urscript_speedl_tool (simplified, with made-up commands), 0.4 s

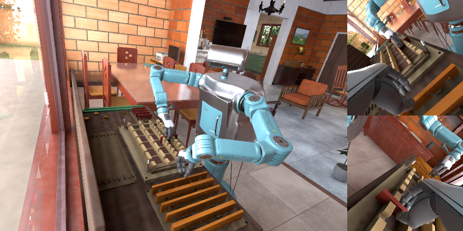R 35 552 950, 0 100 -1, 47 -1 -88, 6, tips 15 36 124, 24 57 125, 6 57 125. L 113 530 637, 0 100 0, 46 0 -89, 16, tips 15 -31 124, 24 -62 125, 7 -63 125. Base. Camera 586, 5 40 92, 99 -13 0

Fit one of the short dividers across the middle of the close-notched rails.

right: speedl(in_tool([0.000, 0.001, -0.001, 0.00, 0.00, 0.00]), a=5)
right: rq_move(234)
right: set_thumb([-0.003, -0.032, 0.009])
right: set_index([0.002, 0.016, 0.004])
right: set_middle([0.001, 0.019, 0.007])
left: speedl(in_tool([0.000, 0.000, 0.000, 0.00, 0.00, 0.00]), a=5)
left: rq_move(211)
left: set_thumb([0.000, 0.000, 0.000])
left: set_index([0.000, 0.000, 0.000])
left: set_middle([0.000, 0.000, 0.000])
set_base([0.000, 0.000, 0.000])
